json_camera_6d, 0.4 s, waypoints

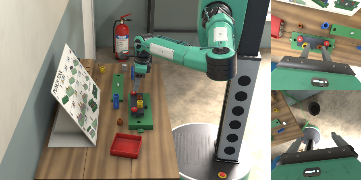R 25 -541 2032, -2 85 53, 14 -53 84, 110. L 2 -21 1568, -19 83 52, -3 -53 85, 42. Base. Camera 962, 2 -85 -53
{"right": {"position": [0.025, -0.541, 2.032], "rotation": [-0.990, -0.089, 0.109, 0.140, -0.526, 0.839], "gripper": 0.110}, "left": {"position": [0.002, -0.021, 1.568], "rotation": [-0.982, -0.144, -0.120, -0.025, -0.533, 0.846], "gripper": 0.042}, "base": [0.000, 0.000, 0.000]}

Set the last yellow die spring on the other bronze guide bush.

{"right": {"position": [0.025, -0.541, 2.032], "rotation": [-0.990, -0.088, 0.110, 0.140, -0.526, 0.839], "gripper": 0.110}, "left": {"position": [-0.070, -0.083, 1.703], "rotation": [-0.992, -0.090, -0.087, -0.026, -0.533, 0.846], "gripper": 0.042}, "base": [0.000, 0.000, 0.001]}
